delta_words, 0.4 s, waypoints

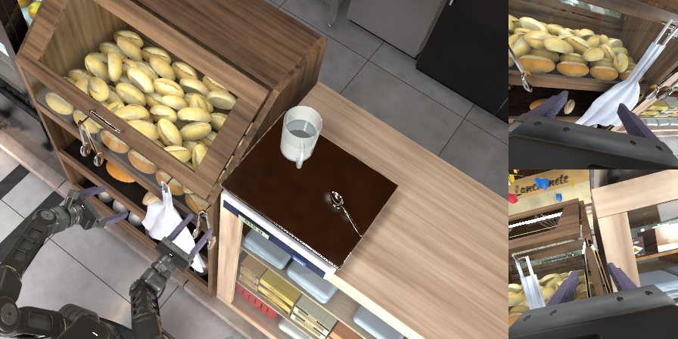R -53 1757 721, 60 -9 80, 80 0 -60, 66. L -339 1840 827, 63 56 54, 66 -2 -75, 110. Camera 1924, 6 88 46, 100 -7 0

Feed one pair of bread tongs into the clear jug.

R right 18 up 3 away 22 L right 0 tipaway 0
